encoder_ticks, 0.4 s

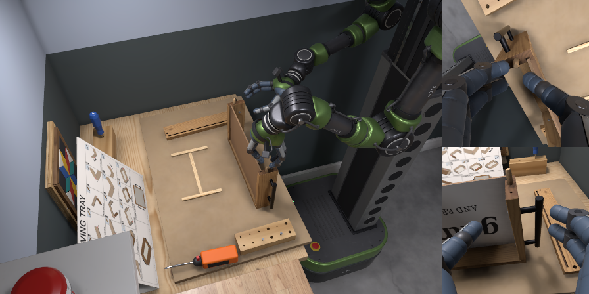R joints -10 -40 120 81 -30 17, 407 -133 1048, 94 -1 -33, -3 -100 -4, 75, tips 0 -47 145, 12 46 147, -12 45 147. L joints -4 2 125 15 -93 160, 475 165 1106, -5 3 -100, 86 -50 -6, 15, tips 0 17 145, 12 -15 146, -12 -16 147. Torso joints 787. Base. Camera 769 755 1951, -17 -62 -77, -96 29 -3
1933,1588,3413,2974,1709,2236,75,0,-47,145,12,46,147,-12,45,147,1998,2071,3475,2220,984,3865,15,0,17,145,12,-15,146,-12,-16,147,787,0,0,2048

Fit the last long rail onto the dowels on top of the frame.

2121,1715,3564,2689,1296,2715,76,0,-47,145,12,46,146,-12,46,147,1997,2071,3475,2220,985,3865,16,0,18,146,12,-15,146,-12,-15,147,787,0,0,2048
